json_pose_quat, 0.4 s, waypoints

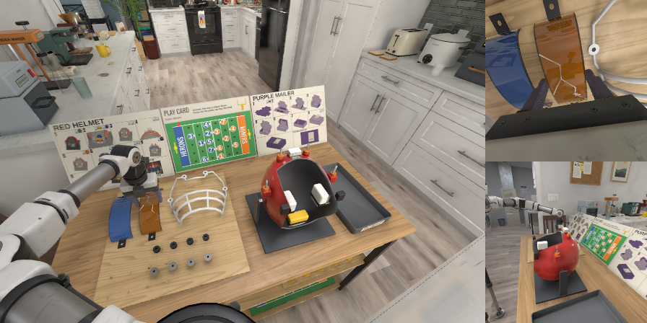R 810 85 71, 0 0 -100, -17 -98 0, 70. Base. Head -25 43. Camera 245 -36 702, 66 -31 -68, -43 -90 0
{"arm": {"position": [0.810, 0.085, 0.071], "rotation": [0.002, -0.996, 0.088, 0.001], "gripper": 0.070}, "base": [0.000, 0.000, 0.000], "head": [-0.443, 0.751]}

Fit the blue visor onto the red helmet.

{"arm": {"position": [0.810, 0.085, 0.075], "gripper": 0.086}, "head": [-0.446, 0.750]}
